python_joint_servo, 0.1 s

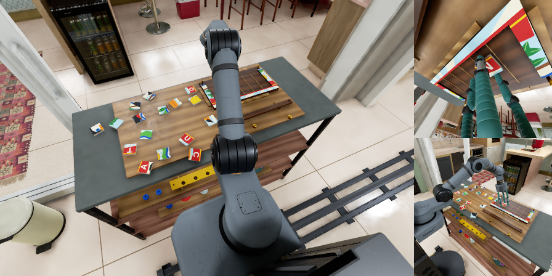R joints 9 8 52 69 -43 65 160, 662 -269 56, 0 -36 -93, 1 93 -36, 58. Torso joints 777. Base. Camera 6 140 720, 52 -22 -82, -39 -92 0
arm.servo_j([0.156, 0.140, 0.916, 1.199, -0.745, 1.126, 2.788])
arm.gripper.move(0.058)
torso.move(0.777)
base.move(0.000, 0.000, 0.000)

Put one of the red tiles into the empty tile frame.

arm.servo_j([0.151, 0.144, 0.921, 1.210, -0.743, 1.108, 2.804])
arm.gripper.move(0.051)
